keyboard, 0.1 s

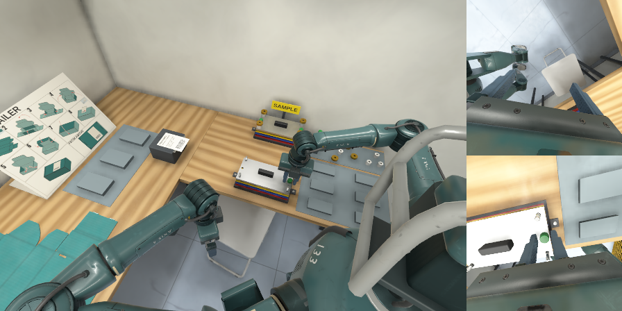R 230 730 480, 0 100 0, 95 0 -30, 27. L -60 656 250, 0 100 0, -30 0 95, 110. Base. Camera 1654, 2 77 63, 100 -2 0

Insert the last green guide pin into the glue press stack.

R> d1 r5
